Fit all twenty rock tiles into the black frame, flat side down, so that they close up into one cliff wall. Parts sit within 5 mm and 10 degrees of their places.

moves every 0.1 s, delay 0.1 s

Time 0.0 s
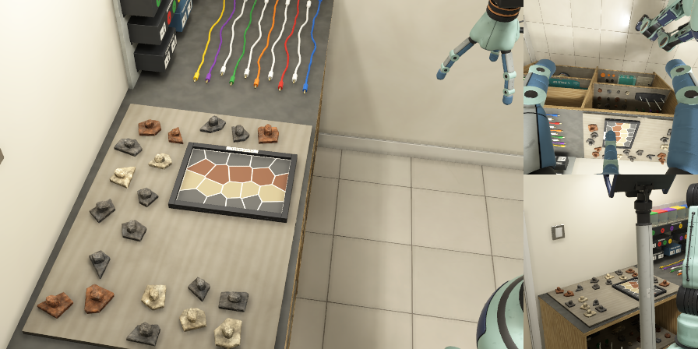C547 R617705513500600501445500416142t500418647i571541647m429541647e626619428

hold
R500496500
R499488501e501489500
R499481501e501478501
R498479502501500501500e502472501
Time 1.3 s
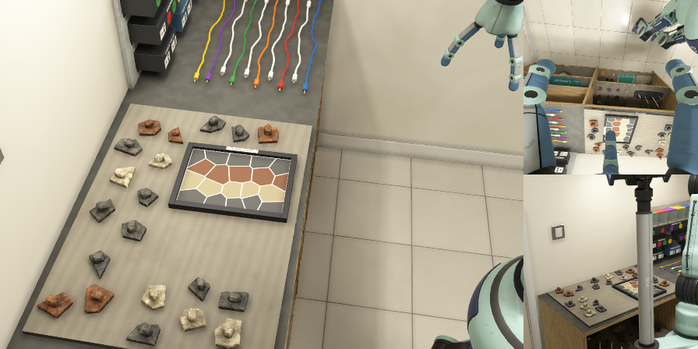C547 R617696512500600500445500416142t500418647i571541647m429541647e627609429

B512494512
B523489525
B535483537
B545479547
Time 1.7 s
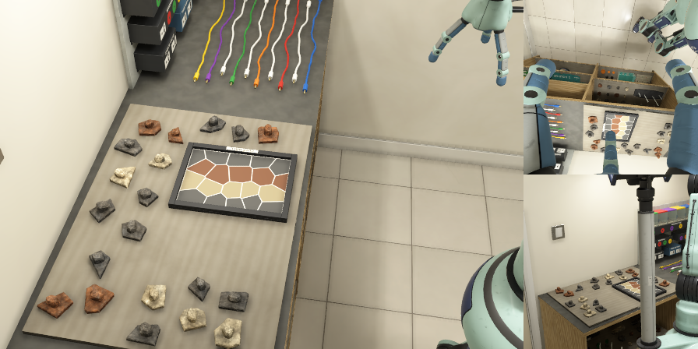C547 R609696517500600501449501414142t500418647i571541647m429541647e623609433

B552476553
B557475558
B558474559
B555475557
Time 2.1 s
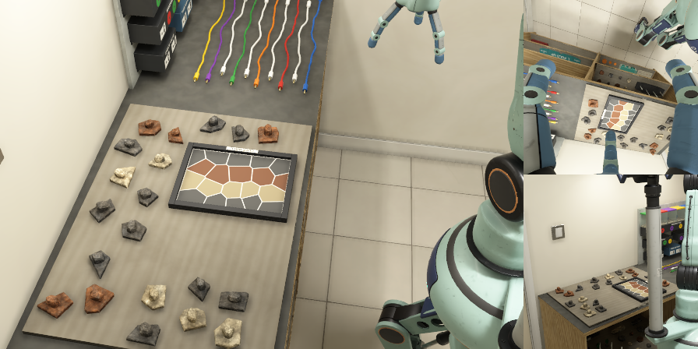C547 R576696533500600500464500407142t500418647i571541647m429541647e606609452

B552477554
B545480546
B537483539
B525488527
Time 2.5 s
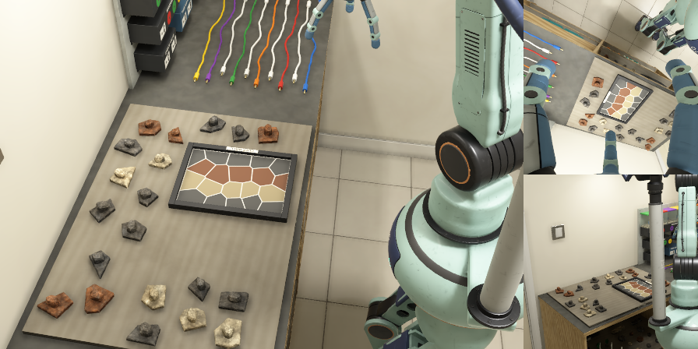C547 R544696543500600500479500402142t500418647i571541647m429541647e585609467

B514493515
hold
hold
hold
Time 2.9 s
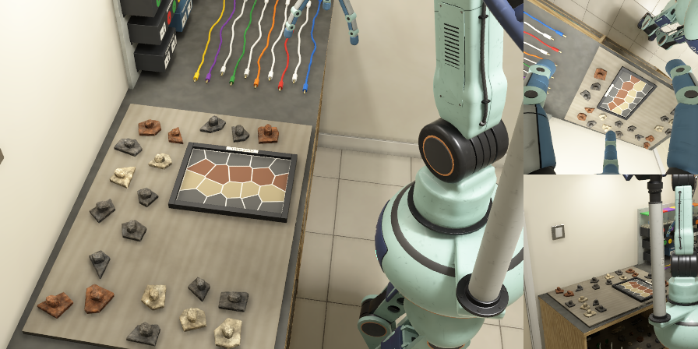C547 R536696544500600500483500401142t500418647i571541647m429541647e578609472

hold
hold
hold
hold
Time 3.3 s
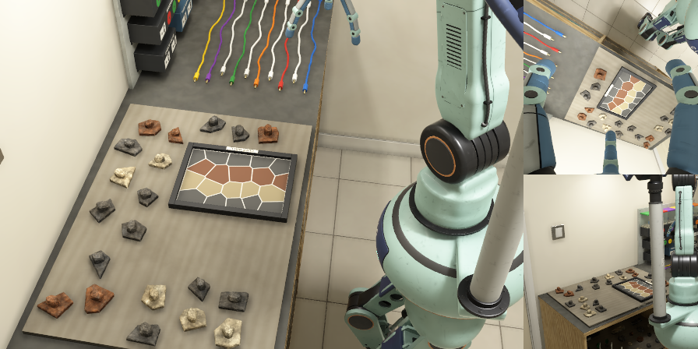C547 R536696544500600500483500401142t500418647i571541647m429541647e578609471

R498500499500501500500t500504500i496498500m504498500
R494500497500503500500t500512500i490494500m510494500
R486500493500507500500i490494500m510494500
R477500488500512500500t500510499i491495499m509495499
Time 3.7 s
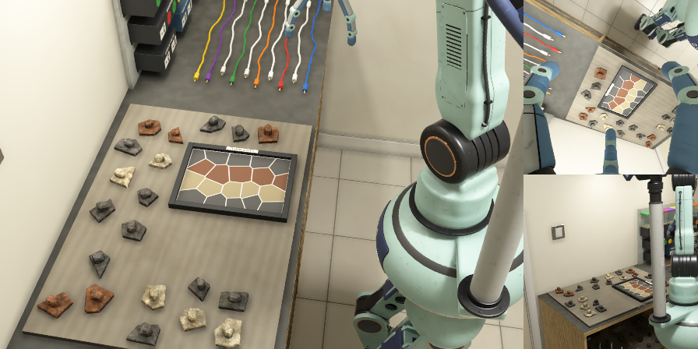C547 R534696543500600500480500402132t500426647i564537647m436537647e578609471

R467500483500517501500t500507500i491495500m509495500
R459500479500521501500t500506500i490495500m510495500
R454499477500524501500t500505500i490494500m510494500
R453500476500525501500t500506500i490494500m510494500
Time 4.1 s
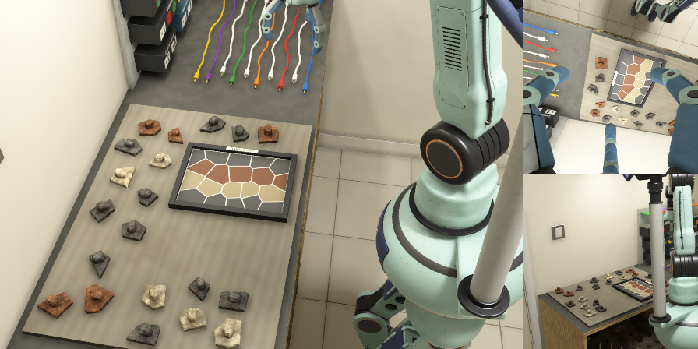C547 R519696535499600501454500411109t500435647i553531647m447531647e575609471

R454500476499524501500t500507500i490494500m510494500
R454500476499524502500t500508500i490494500m510494500
R454501477499524502500t500508500i490494500m510494500
R454502477499524501500t500509500i490494500m510494500
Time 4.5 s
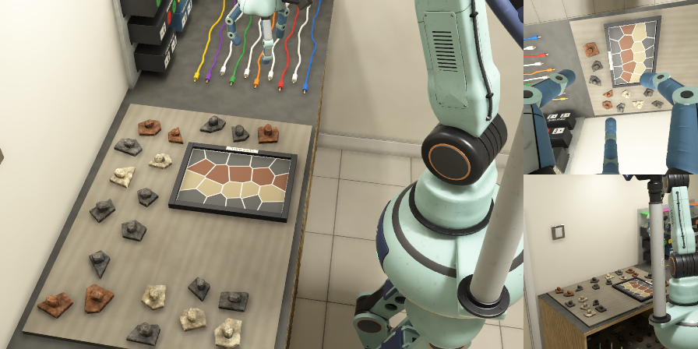C547 R498696525498600501425499434085t500444647i542524647m458524647e567612472

R453507476499525501500t500509500i490494500m510494500
R454513477500524502500t500509500i489494500m511494500
R454522477500524502500t500512500i495497500m505497500
R454529476499525502500t500512500i495497500m505497500
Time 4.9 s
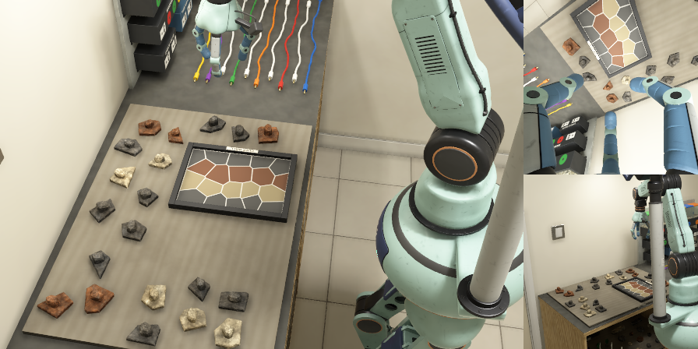C547 R478700515497600501406498465060t500454647i530517647m470517647e556616474

R453535476499525502500t500512500i497498500m503498500
R454536477499524502500t500502500i495497499m505497499
R454538477499524502500t500511497i484491494m516491494
R455537478499524502500t500504499i495497498m505497498
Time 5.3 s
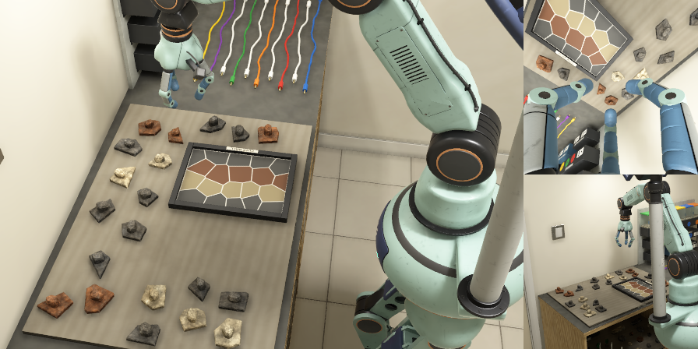C547 R457715504496600501400496502046t500465647i526515646m474515646e540626475

R454537477498524502500t500513496i488493495m512493495
R453539476498525502500t500499501i508505503m492505503
R454538478499524502500
R454538478499524502500
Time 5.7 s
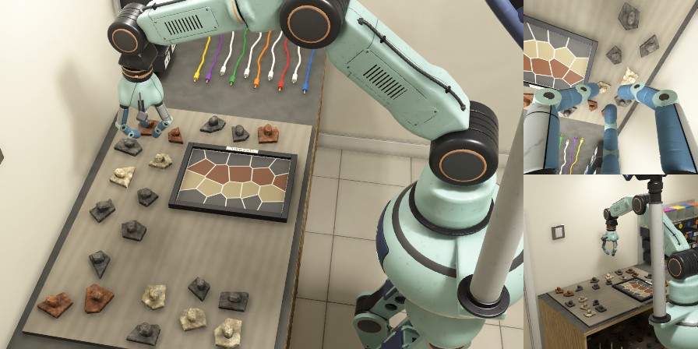C547 R437731494495600501408495538030t500473645i519511644m481511644e523641473

R455538478499523502500t500498501
R457538479499522502500
R464539483499519502500
R473538488499514502500
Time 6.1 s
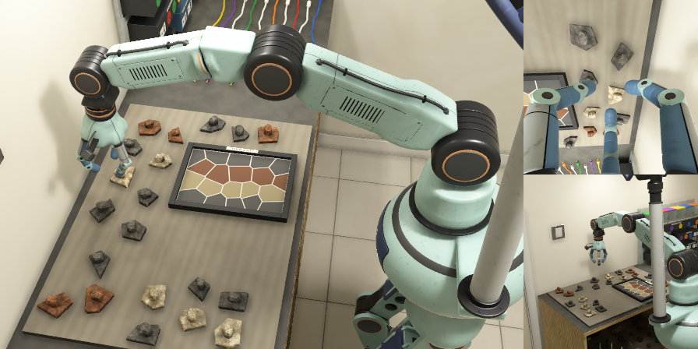C547 R418748484494600501425495566043t500470646i526515646m474515646e508666470

R484537494499508502500
R493536498499503501500
R498530500
R499523500
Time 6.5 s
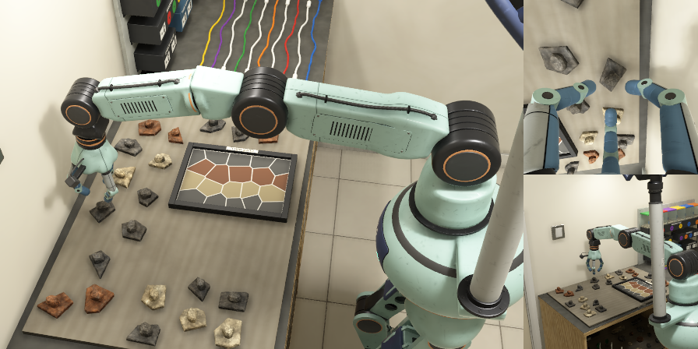C547 R412764482493600500433495574043t500470646i526515647m474515647e502688468

R499514500
R499506500
hold
hold
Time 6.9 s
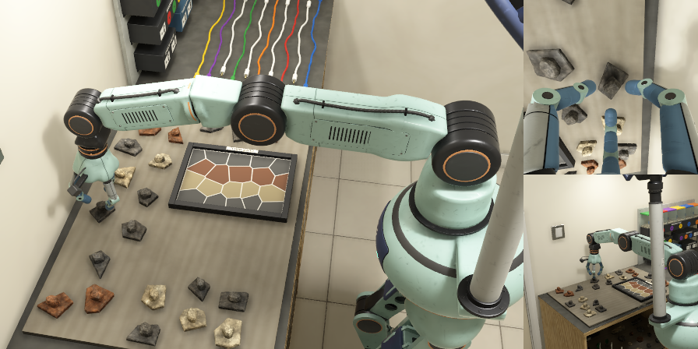C547 R412769481493600500433495574043t500470646i526515647m474515647e501693469

hold
R501505500501501500500t500504500i496497500m504497500
R501510500
R500514500501501500500t500504500
R499517500t500504500i496498500m504498500
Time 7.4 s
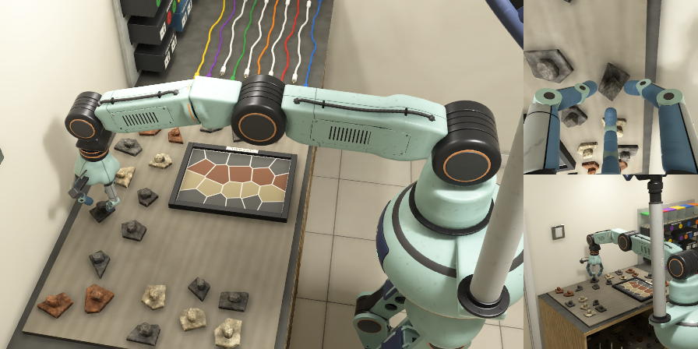C547 R412771482493600501433494574038t500473646i523513647m477513647e501693468

R499512500t500504500i496498500m504498500
R500507500t500504500i496498500m504498500
Rt500504500i496498500m504498500
Rt500504500i495498500m504498500
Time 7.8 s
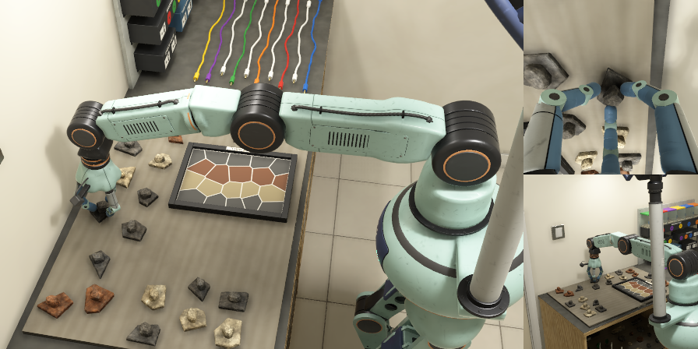C547 R412776482493600502434494575029t500477646i520511647m481511647e501697468

Rt500504500i499500500m501500500
Rt500504501i500500499
Rt500504500
Rt500505500
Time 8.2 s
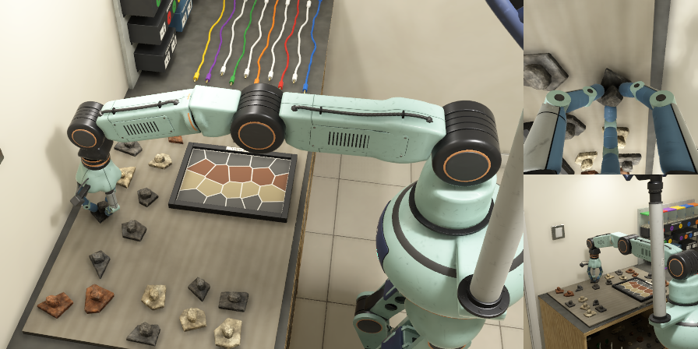C547 R412776482493600502434494575024t500482647i519511647m482510647e501697468

Rt500506500
Rt500503498i496498498m504497498
Rt500506496i489494495m511493495
Rt500510494i483490492m517489491
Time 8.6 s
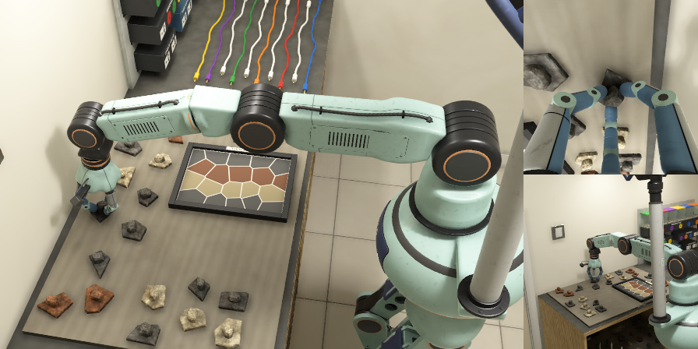C547 R412776482493600502434494575022t500486647i519511646m482511647e501697468

R500499500t500511494i483491492m517490491
R500495500
R500489500i484493492m517492491
R500478500
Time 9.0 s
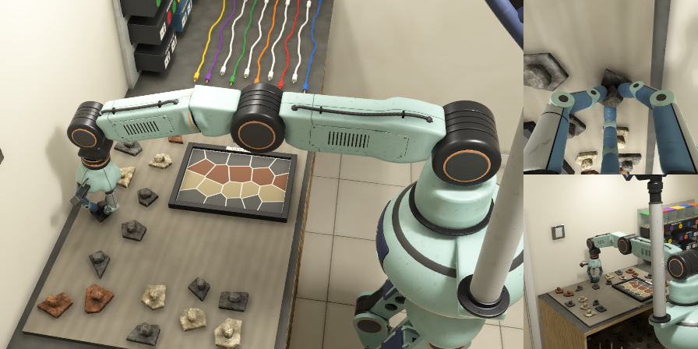C547 R412776482493600502434494575019t500486646i517509646m483509646e501697468

R501470500
R507473500500495500500
R517483501500489499500
R531490502500479499500
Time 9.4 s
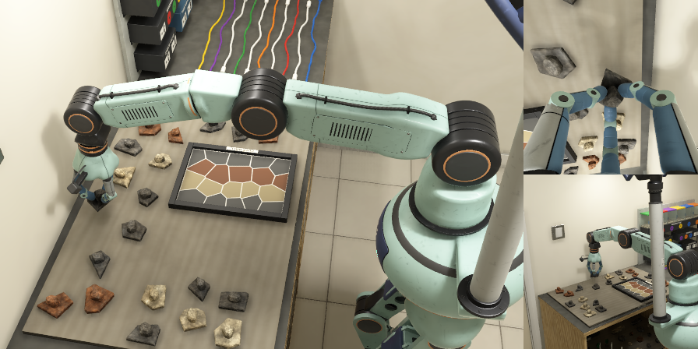C547 R413765482492600502432494573019t500486646i517509646m483509646e502686468

R543497502501471498500
R554499503501465498500
R562500504500460497500
R564500504500458497500
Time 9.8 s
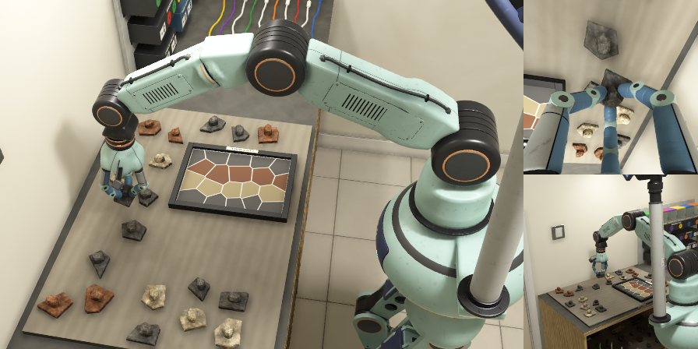C547 R430763482493600500408494540019t500486646i517509646m483509646e510660469

R563501503500457498500
R564501503499457498500
R564500503499458497500
R563500503499458498500
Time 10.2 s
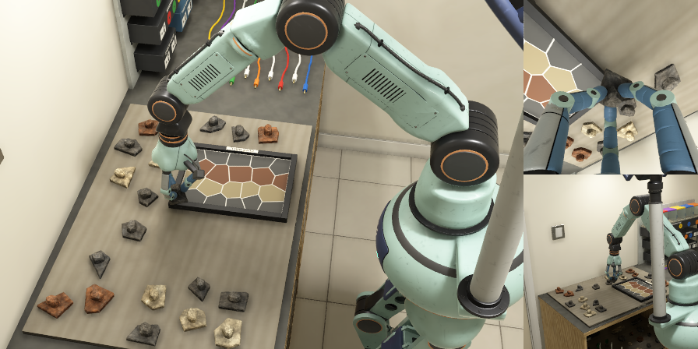C547 R458763484496600497403495476019t500486646i517509646m483509646e523641471

R563501503499457498500
R562501503498457499500
R562500503498458499500i484494492m518493491
R555500503498463499500
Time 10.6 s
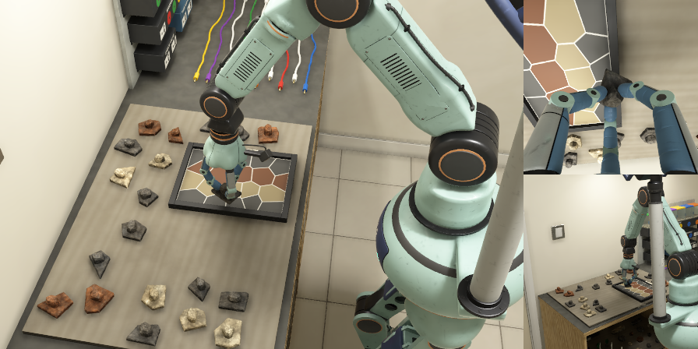C547 R485763485499600495437495423019t500486646i517509646m483509646e534630472

R546500503498468499500
R530502502499478499500
R516505501500489499500
R505511500500496499500
